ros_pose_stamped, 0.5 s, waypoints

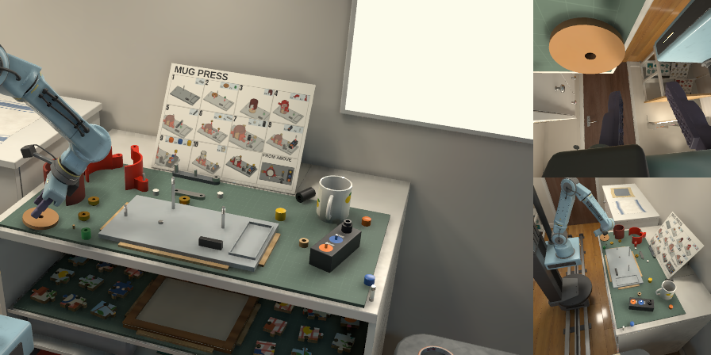R 390 -14 944, -24 59 -77, -91 -42 -4, 43. Base. Camera -824 -861 1762, 86 22 -46, 27 -96 5
pose: {position: {x: 0.3901, y: -0.0144, z: 0.9440}, orientation: {x: -0.796, y: 0.502, z: 0.274, w: 0.199}}
gripper: {position: 0.0430}
base: {forward: 0.0000, left: 0.0000, turn_left: 0.000}

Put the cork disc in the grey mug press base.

pose: {position: {x: 0.4079, y: 0.0037, z: 0.9225}, orientation: {x: -0.777, y: 0.521, z: 0.277, w: 0.222}}
